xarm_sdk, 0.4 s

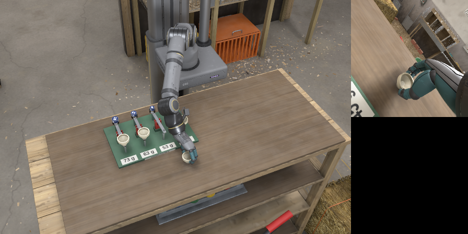R 622 -221 44, 0 0 -100, 97 24 1, 38, tips 12 14 104, 21 65 105, 5 65 105. Base. Camera 1426 -585 1160, -65 25 -72, 37 93 -1
arm.set_servo_cartesian([622.3, -220.9, 43.6, 179.7, -0.1, 103.7])
arm.set_gripper_position(404)
arm.move_thumb(12.3, 14.3, 104.3)
arm.move_index(20.5, 65.1, 105.0)
arm.move_middle(5.4, 65.3, 105.1)
base.move(0.0, 0.0, 0.0)

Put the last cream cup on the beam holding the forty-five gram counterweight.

arm.set_servo_cartesian([605.9, -227.2, 72.9, 179.7, -0.1, 103.7])
arm.set_gripper_position(250)
arm.move_thumb(12.9, 25.7, 102.3)
arm.move_index(19.9, 58.9, 104.1)
arm.move_middle(5.3, 60.0, 104.0)
base.move(0.0, -0.1, 0.0)
